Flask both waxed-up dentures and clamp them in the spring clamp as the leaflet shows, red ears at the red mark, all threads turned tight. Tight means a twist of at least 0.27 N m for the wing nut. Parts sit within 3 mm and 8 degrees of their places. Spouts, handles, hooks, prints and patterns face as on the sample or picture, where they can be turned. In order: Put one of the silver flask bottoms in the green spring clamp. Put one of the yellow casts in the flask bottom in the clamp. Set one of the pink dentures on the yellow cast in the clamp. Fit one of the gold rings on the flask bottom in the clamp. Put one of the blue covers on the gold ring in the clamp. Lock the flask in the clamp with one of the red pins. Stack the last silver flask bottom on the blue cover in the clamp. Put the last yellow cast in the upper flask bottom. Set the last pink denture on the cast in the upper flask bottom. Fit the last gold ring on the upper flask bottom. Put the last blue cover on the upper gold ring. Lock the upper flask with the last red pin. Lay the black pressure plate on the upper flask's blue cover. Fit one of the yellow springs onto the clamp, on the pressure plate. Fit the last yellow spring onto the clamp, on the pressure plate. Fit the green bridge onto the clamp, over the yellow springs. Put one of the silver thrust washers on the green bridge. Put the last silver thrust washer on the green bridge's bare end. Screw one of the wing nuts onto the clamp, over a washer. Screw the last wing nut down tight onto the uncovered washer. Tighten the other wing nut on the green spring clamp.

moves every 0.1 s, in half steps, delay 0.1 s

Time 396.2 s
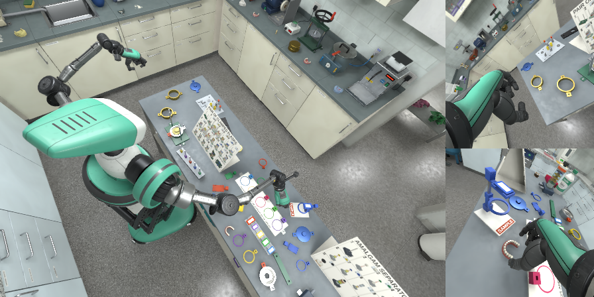C562 R619793324520598506530500405041t515508625i515585626m506544575r490540566l479539560e529730303 L400723491501600500414501448018t517476606i517430607m506456574r490460566l479461559e320704427

R504532504498498498500
R502536504
R500528502
R500516500
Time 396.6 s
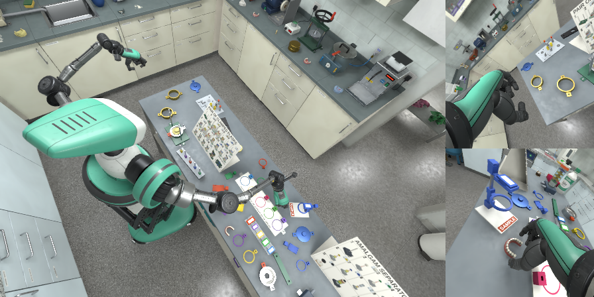C562 R619799324520598505531499405041t515508625i515585626m506544575r490540566l479539560e528732306 L400723491501600500414501448018t517476606i517430607m506456574r490460566l479461559e320704427

hold
hold
Rt499503500i500499500
Rt499505500i500497500
Rt500504500
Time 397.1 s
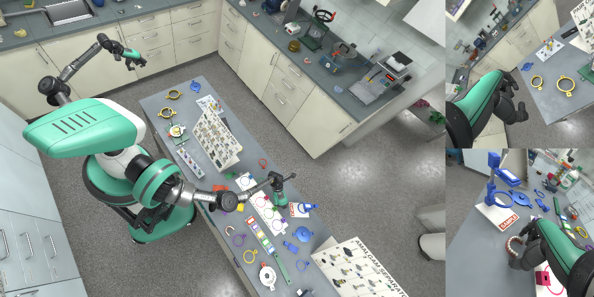C562 R619800324520598505531499405039t515510625i515585626m506544575r490540566l479539560e528732307 L400723491501600500414501448018t517476606i517430607m506456574r490460566l479461559e320704427

Rt500504500i500496500
Ri500496500
Rt500503500i500496500
Rt500503500i500495500
Rt501502500i501497500
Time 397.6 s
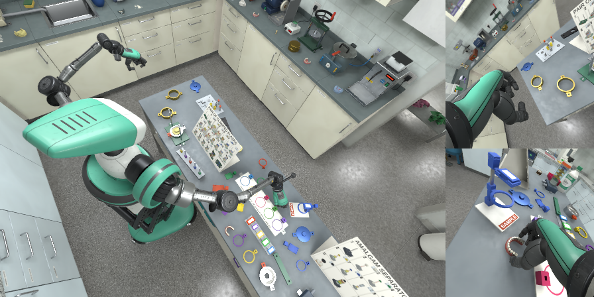C562 R619800324520598505531499405032t515514625i515580626m506544575r490540566l479539560e528732307 L400723491501600500414501448018t517476606i517430607m506456574r490460566l479461559e320704427

Rt501509499i501491499m500500498r500500498l500500498
Rt501515498i501485498m500500497r500500497
Rt501517497i501483497m500500497r500500497l501500497
Rt501519497i502481497m500500497r500500497
Rm500500497r500500497l501501497
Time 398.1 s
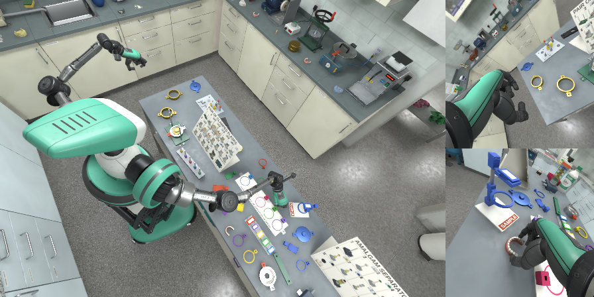C562 R619800324520598505531499405030t515516624i515578626m506544572r490540564l479539557e528732307 L400723491501600500414501448018t517476606i517430607m506456574r490460566l479461559e320704427

Rm500500497r500500497
Rm500500497r500500497l500500498
R500496500m500500497r500500497l500500498
R496482504500498500500
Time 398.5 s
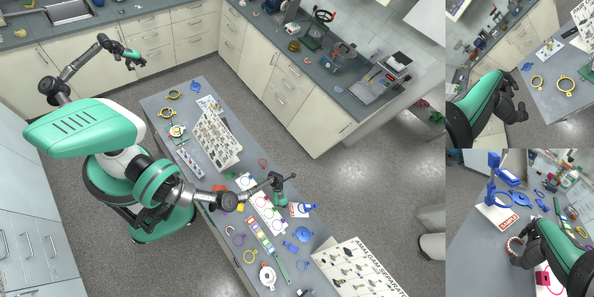C562 R619800324520598505531499405030t515516624i515578626m506544568r490540560l479540554e528732307 L400723491501600500414501448018t517476606i517430607m506456574r490460566l479461559e320704427

R489462509500492500500m500500497r500501498l500501498e504484462
R472442528500476500500e502474432
R453428549500462500500e499464416
R436420566500450500500m500501498r499501499l500501499e497452416
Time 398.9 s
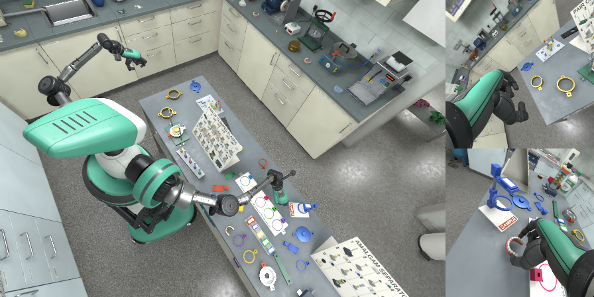C562 R615791328520598507541499409030t515516624i515578626m506544564r490541557l478541552e528728295 L400723491500600500414501448018t517476606i517430607m506456574r490460566l479461559e320705427

R427420573500442502500
R425418577500438502500
R425420579500438502500r500502499
R425420579502440502500
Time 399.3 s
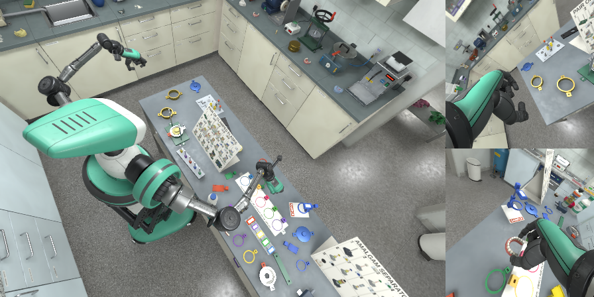C562 R603777341517598513570498428030t515516624i515578626m506545563r490541557l478542551e528718284 L400723491501600500414501448018t517476606i517430607m506456574r490460566l479461559e320705427

R425420579502440502500
R427420579500438502500
R427418579500438500500
R427418579502438500500
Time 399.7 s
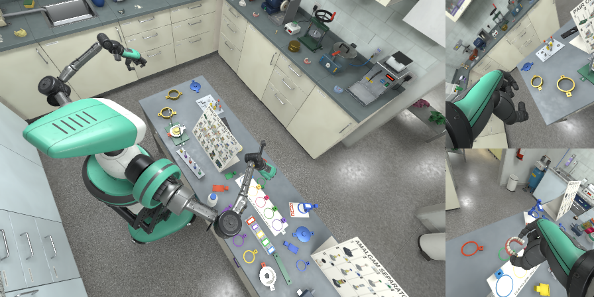C562 R585759360508598519595498469030t515516624i515578626m506545563r490543556l478542551e527706278 L400723491500600500414501448018t517476606i517430607m506456574r490460566l479461559e320705427

R427418581502438500500
R429418582502438502500
R429420582502438502500
R425424579502438500500e514536539
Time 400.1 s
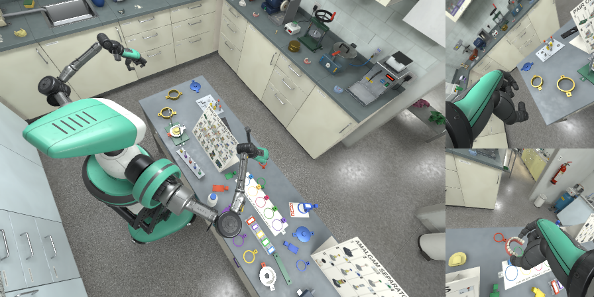C562 R570742376499598521599499512030t515516624i515578626m506545563r490543556l478542551e528708280 L400723491501600500414501448018t517476606i517430607m506456574r490460566l479461559e320705427

R417432581502436500500e515540549
R409444578502434500500e514538557
R401456578500432500500e514536565
R393474573500432500500
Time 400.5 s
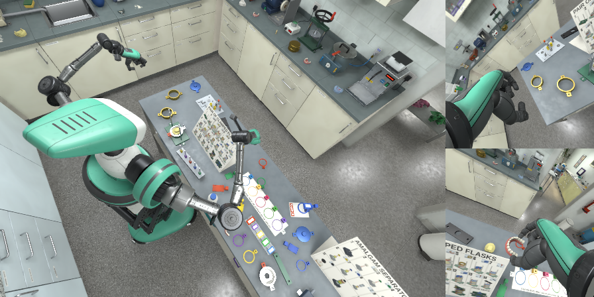C562 R552729392489598519584499555030t515516624i515578626m506545563r490543556l478542551e531716292 L400723491500600500414501448018t517476606i517430607m506456574r490460566l479461559e320704427

R389486569502432502500
R386504561502434502500
R382518557500436502500
R380528552500438500500
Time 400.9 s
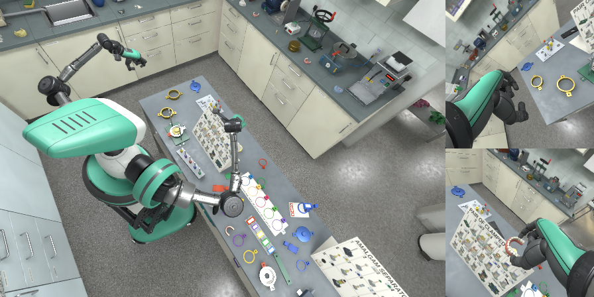C562 R531727404482598512553499584030t515516624i515578626m506545563r490543556l478542551e532721302 L400723491500600500414501448018t517476606i517430607m506456574r490460566l479461559e320704427

R381534550502440502500
R383536549502440502500
R383538549500440502500
R381538548500442500500
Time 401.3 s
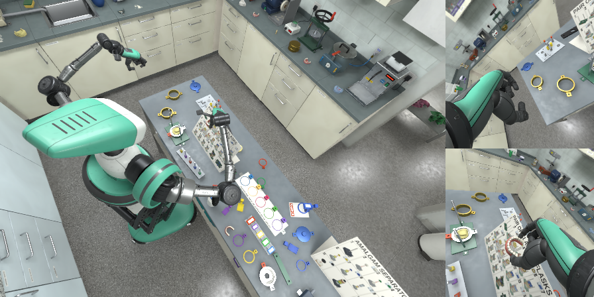C562 R506733414478598503512499599030t515516624i515578626m506545563r490543556l478542551e530728316 L400723491500600500414501448018t517476606i517430607m506456574r490460566l479461559e320704427

R381538548500442502500
R381536548502440502500
R381538546502440502500
R381540546502442500500
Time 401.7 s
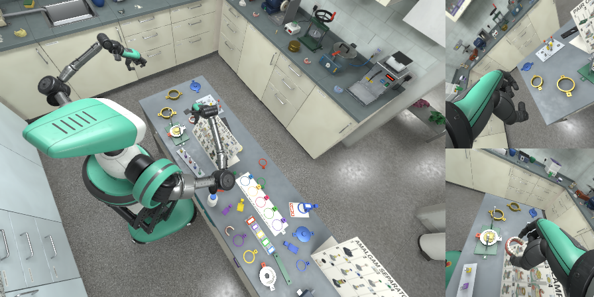C562 R478742425479597493464499593030t515516624i515578626m506545563r490543556l478542551e521734338 L400723491500600500414501448018t517476606i517430607m506456574r490460566l479461559e320704427

R387550545500446500500
R411576536500456500500t502519497
R440602524500470500500
R471618512502486502500
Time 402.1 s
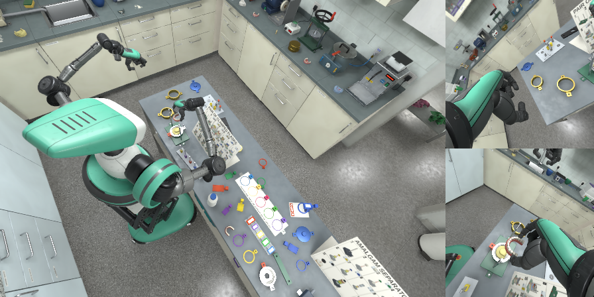C562 R459752433483597486435500576030t515516624i515578626m506545563r490543556l478542551e513737350 L400723491500600500414501448018t517476606i517430607m506456574r490460566l479461559e320704427

R492620503502496502500e483538479
R502606498
R504584498
R502558500
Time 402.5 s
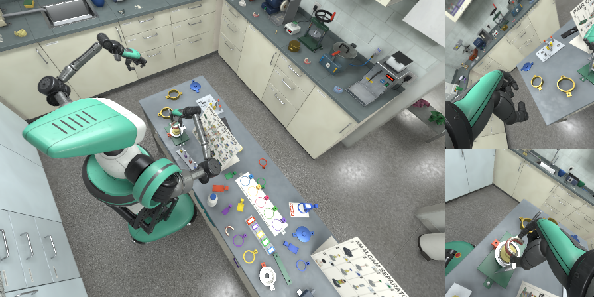C562 R454776434483597484430499571030t515516624i515578626m506545563r490543556l478542551e508744348 L400723491500600500414501448018t517476606i517430607m506456574r490460566l479461559e320704427

R500536500
R500516500
hold
hold
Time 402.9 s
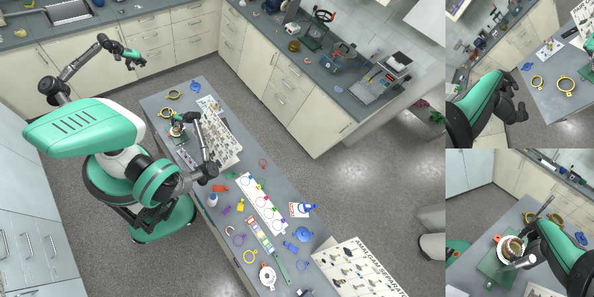C562 R454785434483597485430499572030t515516624i515578626m506545563r490543556l478542551e506747346 L400723491501600500414501448018t517476606i517430607m506456574r490460566l479461559e320704427

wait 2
R500500500
R500504500500500498500
R500508500
R500510502500502498500
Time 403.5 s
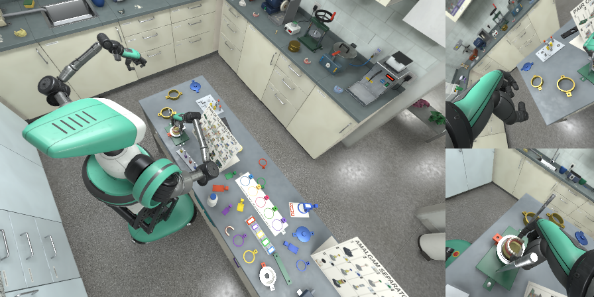C562 R455785434483597485430499572030t515516624i515578626m506545563r490543556l478542551e506747346 L400723491501600500414501448018t517476606i517430607m506456574r490460566l479461559e320704427

R500512502
R500512500
R500512500
R500512500
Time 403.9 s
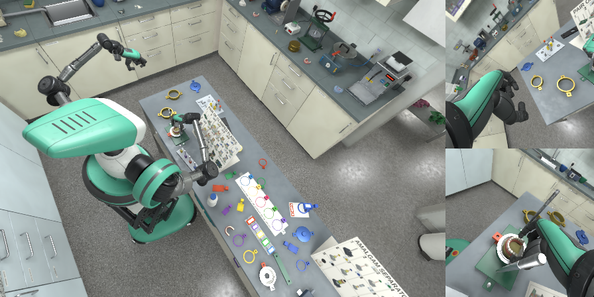C562 R455787435484598485431500572030t515516624i515578626m506545563r490543556l478542551e506748346 L400723491501600500414501448018t517476606i517430607m506456574r490460566l479461559e320704427

R498512498
R500512498
R500510500
hold
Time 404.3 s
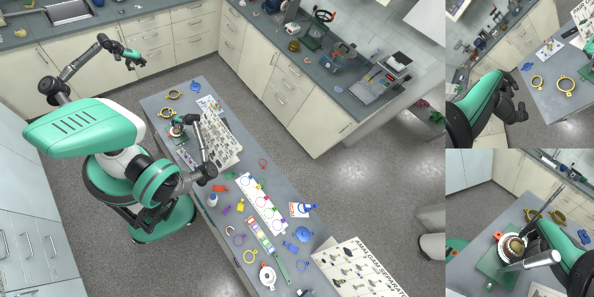C562 R455790434484598485431500572030t515516624i515578626m506545563r490543556l478542551e505748346 L400723491501600500414501448018t517476606i517430607m506456574r490460566l479461559e320704427

R500500500
hold
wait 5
Lt501501503i500498505m500500503
Lt501509512i500488514m499497518
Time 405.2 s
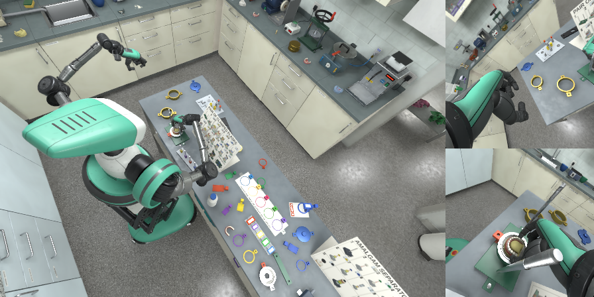C562 R454790435484598485431500572030t515516625i515578626m506545563r490543556l478542551e505748346 L400723491501600500414501448018t517476607i517429609m506456575r490460566l479461559e320704427

Lt500522517i502475517m498484538
Lt499531513i505472511m499452545
Lt498526505i505479503m501442531
Li505491499m502462511
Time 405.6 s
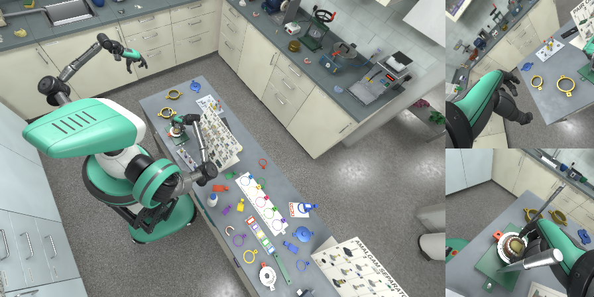C562 R454790435484598485431500572030t515516625i515578626m506545563r490543556l478542551e505748346 L400723491501600500414501448075t517503625i520400626m504426622r490460566l479461559e320704427

Li503497499m501479500
Lt499502499
hold
hold
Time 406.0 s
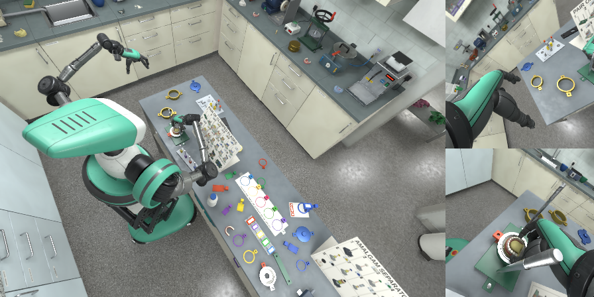C562 R454790435484598485431500572030t515516625i515578626m506545563r490543556l478542551e505748346 L400723491501600500414501448096t515512623i523398625m506394625r490460566l479461559e320704427

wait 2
Rt502518497i501483497
R500500498t501509499i500492499
Rt500499500i501500500
Ri501501500
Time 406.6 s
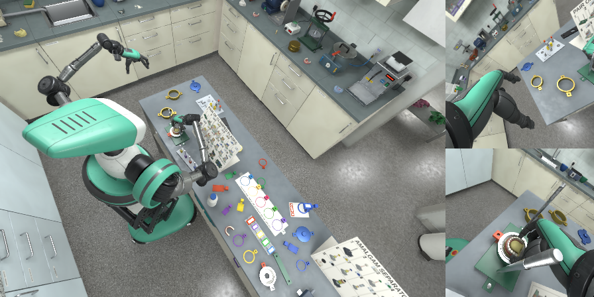C562 R455790434484598485431500572031t516515625i515578626m506545563r490543556l478542551e505748346 L400723491501600500414501448096t515512623i523398625m506393625r490460566l479461559e320704427

Rt500498500i501501500
Rt500498500i500502500
Rt500497500i500502500
Rt500498500
Rt500499500m500499505r500499502l500500502 Li500497499
